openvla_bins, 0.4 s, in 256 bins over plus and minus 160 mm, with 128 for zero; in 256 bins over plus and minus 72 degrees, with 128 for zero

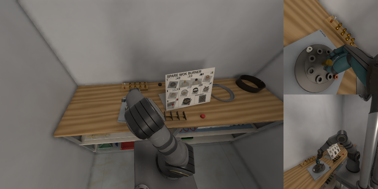R -55 83 754, -1 80 60, 0 -60 80, 18, tips 13 24 104, 20 53 106, 6 55 105. Base. Camera 694, 0 -65 -76

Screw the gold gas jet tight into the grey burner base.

129 128 128 129 184 194 11 128 128 128 128 128 128 128 128 128 128 128 128
